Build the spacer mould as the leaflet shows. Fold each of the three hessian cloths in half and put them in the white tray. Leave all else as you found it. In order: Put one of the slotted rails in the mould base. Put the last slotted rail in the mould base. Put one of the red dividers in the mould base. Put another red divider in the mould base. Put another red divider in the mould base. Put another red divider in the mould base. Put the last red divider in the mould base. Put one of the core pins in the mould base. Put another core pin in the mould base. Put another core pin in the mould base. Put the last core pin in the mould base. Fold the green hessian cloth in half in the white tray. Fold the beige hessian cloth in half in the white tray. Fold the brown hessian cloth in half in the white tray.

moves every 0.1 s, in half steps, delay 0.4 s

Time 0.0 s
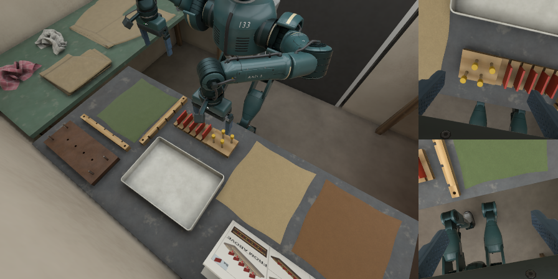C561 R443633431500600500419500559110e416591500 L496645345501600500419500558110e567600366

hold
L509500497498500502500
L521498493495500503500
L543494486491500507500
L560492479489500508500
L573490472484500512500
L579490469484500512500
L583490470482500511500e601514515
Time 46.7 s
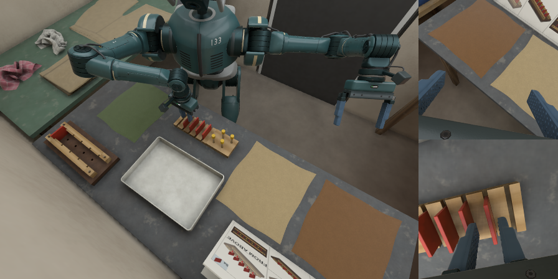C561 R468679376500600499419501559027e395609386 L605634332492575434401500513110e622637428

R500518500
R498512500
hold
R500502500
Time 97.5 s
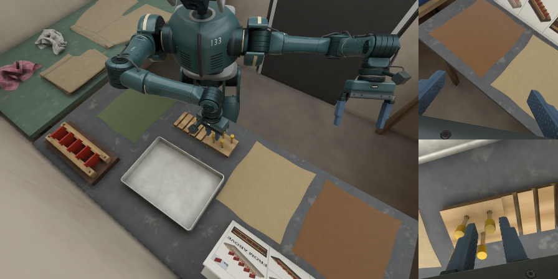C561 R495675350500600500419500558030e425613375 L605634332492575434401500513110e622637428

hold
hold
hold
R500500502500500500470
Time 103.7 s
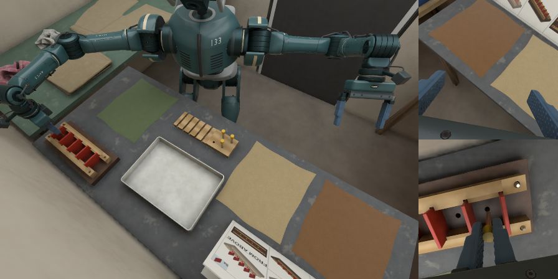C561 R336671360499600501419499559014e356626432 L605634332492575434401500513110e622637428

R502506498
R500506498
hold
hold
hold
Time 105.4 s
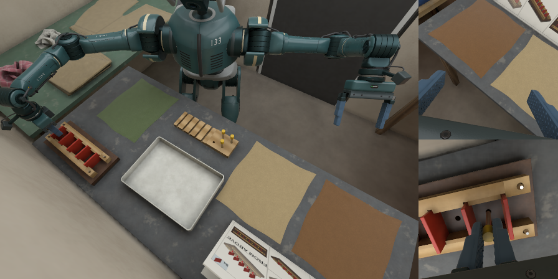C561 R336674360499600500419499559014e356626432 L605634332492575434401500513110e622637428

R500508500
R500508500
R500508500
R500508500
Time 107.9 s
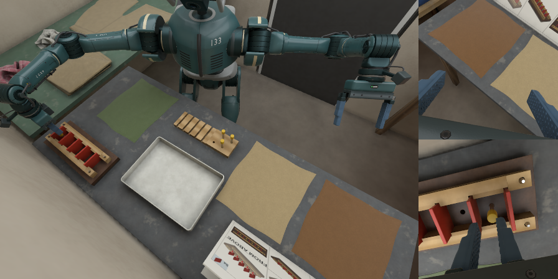C561 R339669360500600499419501559023e356625432 L605634332492575434401500513110e622637428

R606500498
R604500497
R602500497502500498503e508486475
R604500497e511482469
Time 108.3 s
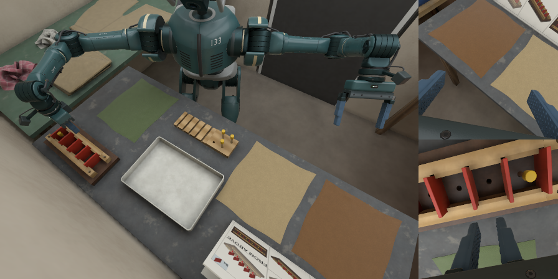C561 R360668359500600499419500559023e356625434 L605634332492575434401500513110e622637428

R606500498
R603500499
R602500497
R604500497
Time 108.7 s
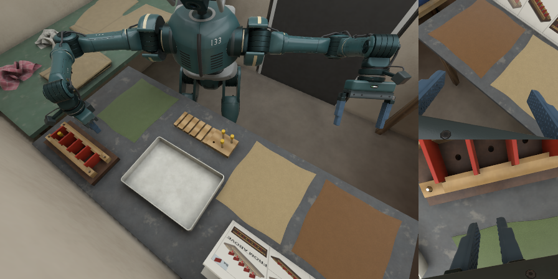C561 R381668359500600500419500559026e357624430 L605634332492575434401500513110e622637428

R602500497
R601500499e535478443
R604500497e539476441
R602498497e543476442
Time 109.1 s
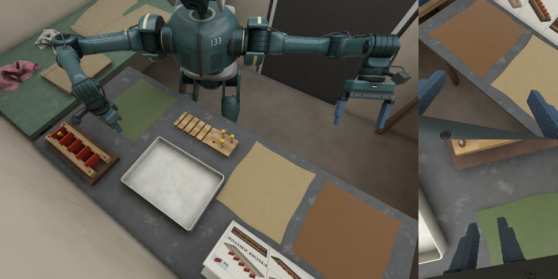C561 R403668358500600500419500559026e360621421 L605634332492575434401500513110e622637428

R604500497
R602500497
R602500497500498498503
R602500497
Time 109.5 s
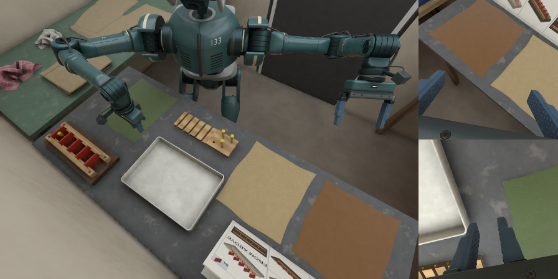C561 R424668358500600500419500559026e367616409 L605634332492575434401500513110e622637428

R604500497e573482446
R602500497
R602498497
R603498499
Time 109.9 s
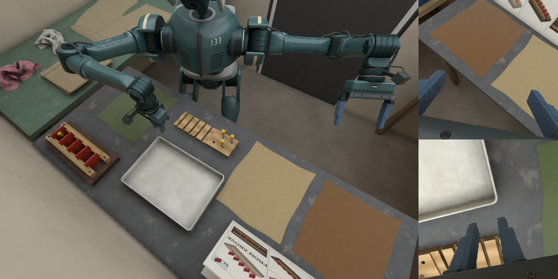C561 R446667357500600500419500559029e379613396 L605634332492575434401500513110e622637428

R604500497
R602500497
R604500497
R604500497
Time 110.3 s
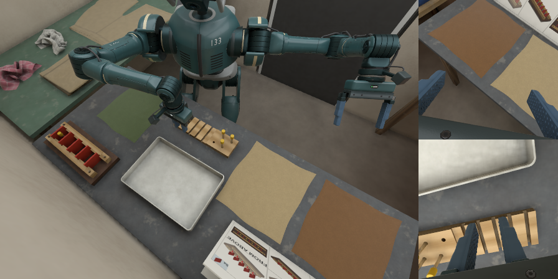C561 R467667357500600500419500558029e395610385 L605634332492575434401500513110e622637428

R598500496e593496486
R583506498
R563512499
R535522499
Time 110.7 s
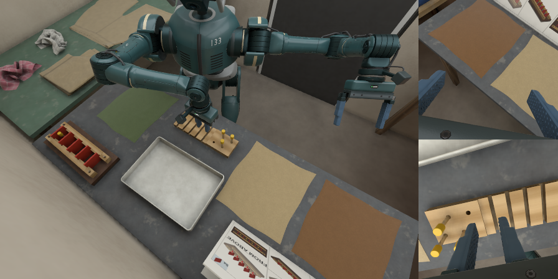C561 R489667356500600500419500558029e414610378 L605634332492575434401500513110e622637428

R514524498
R502516500
hold
hold
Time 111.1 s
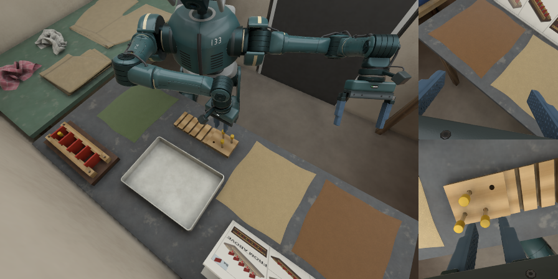C561 R505670356500600500419500558029e433611376 L605634332492575434401500513110e622637428

hold
R500504498
R500510500
R500520500
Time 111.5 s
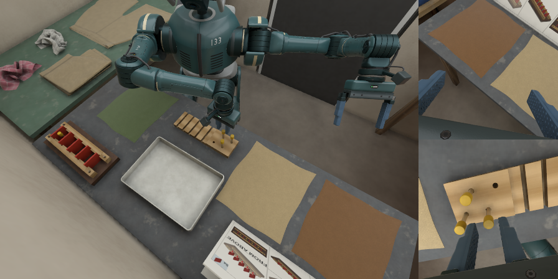C561 R505672356501600500419500558029e433612375 L605634332492575434401500513110e622637428

R500524500
R500524500500500502500
R500522500
R500516500
R500510500
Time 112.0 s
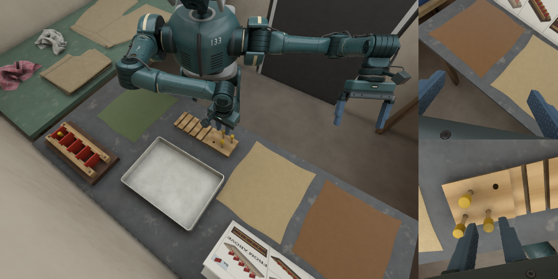C561 R505675356501600500419500558029e433614375 L605634332492575434401500513110e622637428

R500506500
hold
hold
hold
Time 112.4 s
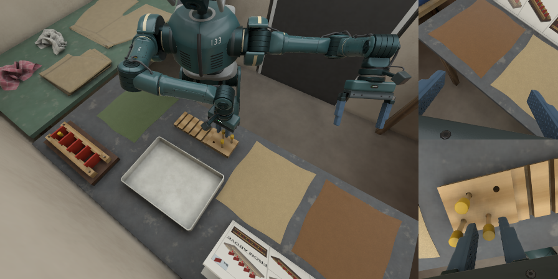C561 R505679356500600500419500558029e433615374 L605634332492575434401500513110e622637428

R500498500500500500472
hold
R500500500
hold
hold
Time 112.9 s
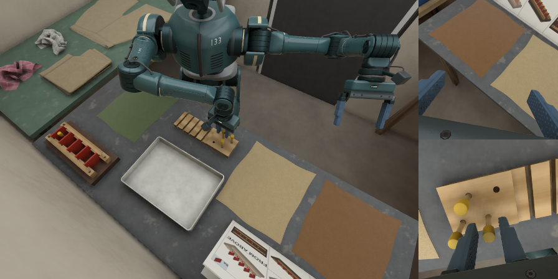C561 R505679356500600500419500558027e433615374 L605634332492575434401500513110e622637428

hold
hold
hold
hold
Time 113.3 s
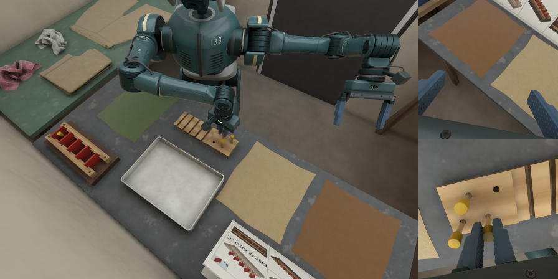C561 R505679356500600500419500558014e433615374 L605634332492575434401500513110e622637428

hold
R500486500
R500468500
R498444502
R492428501
R476422498
R456428499
R433452500
R419474498e423484515
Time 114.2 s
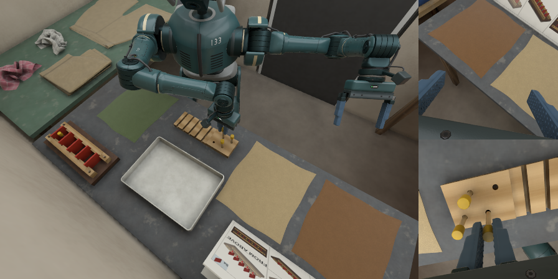C561 R505673356500600500419500558014e433612375 L605634332492575434401500513110e622637428

R411492497500500500500e416492518
R405498498
R405500498
R405500498
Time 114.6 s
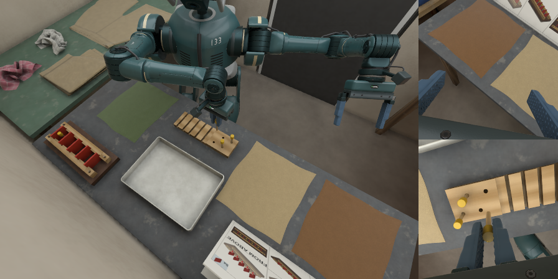C561 R497659356500600500419500558014e425606377 L605634332492574434401500513110e622637428

R405500498
R405500498
R403500498
R403500498e431508544
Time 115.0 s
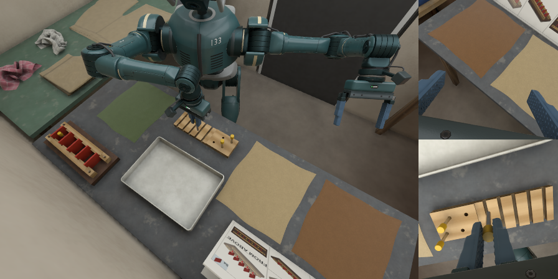C561 R478657355500600499419501558014e407606382 L605634332492575434401500513110e622637428

R406500496e434508547
R408498496e440510548
R405500498
R405500498
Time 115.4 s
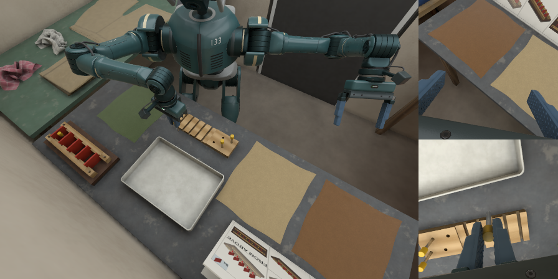C561 R458658355500600500419500558014e391609389 L605634332492575434401500513110e622637428

R407500498500502500500
R405500498
R406498496
R406498496e467512546
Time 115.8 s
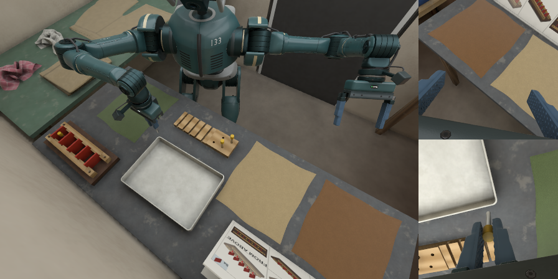C561 R435657354500600500419500558014e375612401 L605634332492575434401500513110e622637428

R406500496e471508546
R405500498
R405500498
R406498496
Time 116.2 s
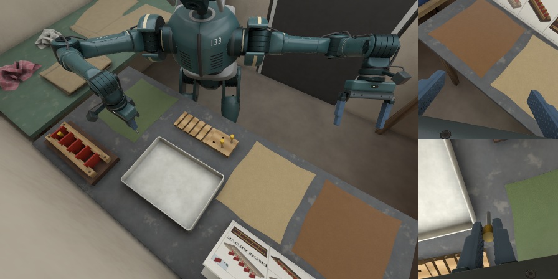C561 R418657354501600500419501559014e368615409 L605634332492575434401500513110e622637428

R406500496
R405500498
R405500498
R407500498
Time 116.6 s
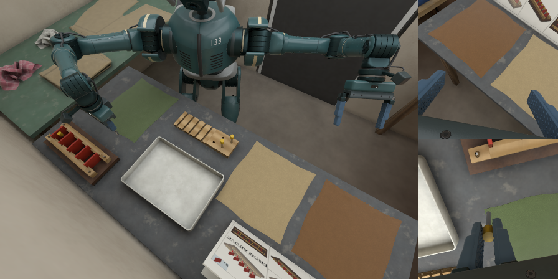C561 R398657353501600500419501559014e362618418 L605634332492575434401500513110e622637428

R404500496e496498516
R406500496
R406498496
R409502499
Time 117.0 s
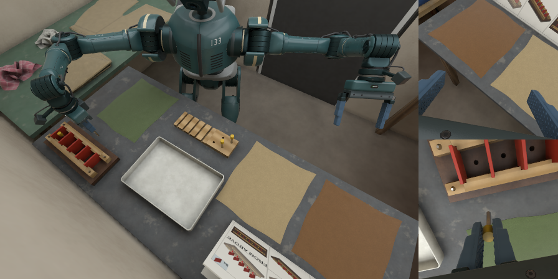C561 R376657353501600500419501559014e359621424 L605634332492575434401500513110e622637428

R427522499
R450542499
R474558498
R492560499
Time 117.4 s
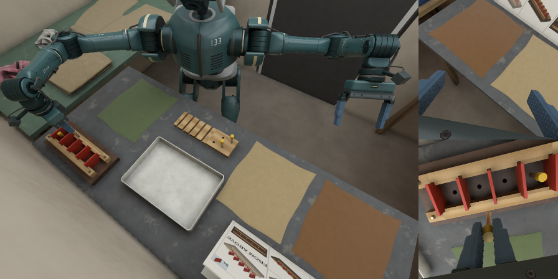C561 R359657352501600500419501559014e359621425 L605634332492575434401500513110e622637428

R502552500
R502536500
R500516500
hold
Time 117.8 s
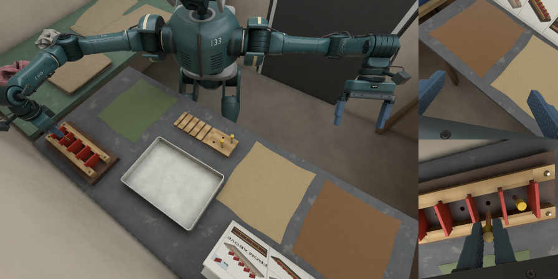C561 R347665352501600500419500559014e359623425 L605634332492575434401500513110e622637428

hold
R500500498
R500502498
R500504498
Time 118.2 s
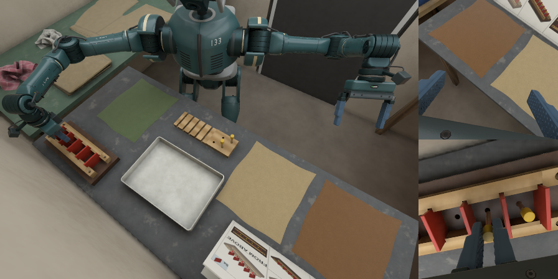C561 R347673352500600500419500559014e358626426 L605634332492575434401500513110e622637428

R500504498
hold
hold
hold
hold
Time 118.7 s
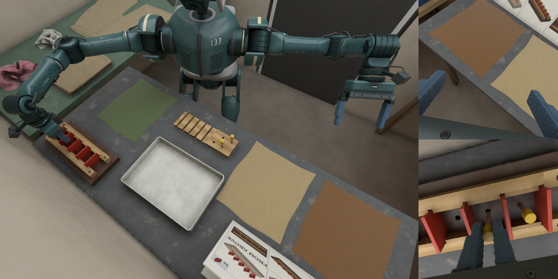C561 R347673352501600500419500559014e358626425 L605634332492575434401500513110e622637428

R502504500
R502508500
R500510500
R498510500
R500508500
R500508500
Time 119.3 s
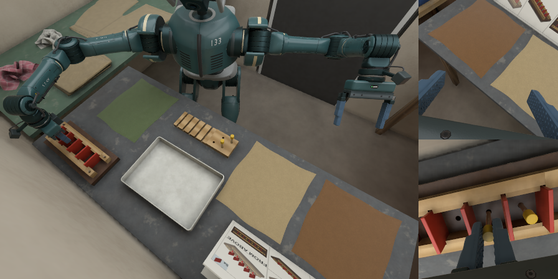C561 R347674351500600500419500559014e358626425 L605634332492575434401500513110e622637428

R500508500
R500510500
R500508500
R500508500
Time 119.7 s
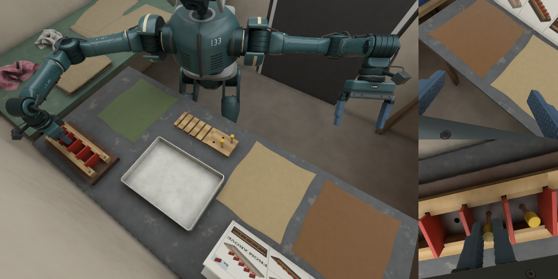C561 R347676351501600500419500559014e358627425 L605634332492575434401500513110e622637428

R500508500
R500508500
hold
hold
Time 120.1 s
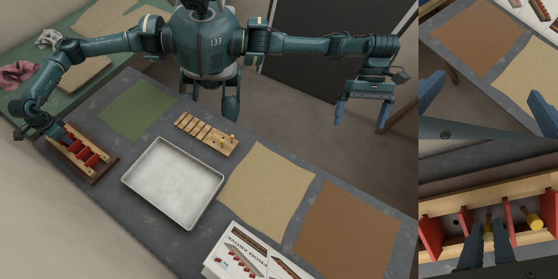C561 R347678351500600500419500559014e358627425 L605634332492575434401500513110e622637428

R500504500500500500510
R500504500500500500509
hold
hold
hold
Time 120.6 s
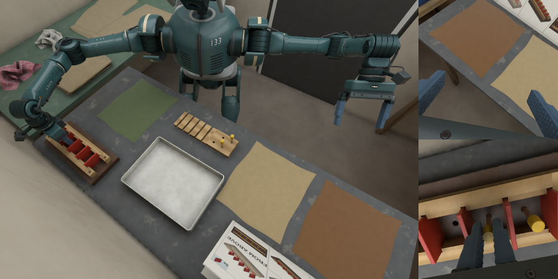C561 R347678351500600500419500559014e358627425 L605634332492575434401500513110e622637428

hold
hold
R500482500
R500466500
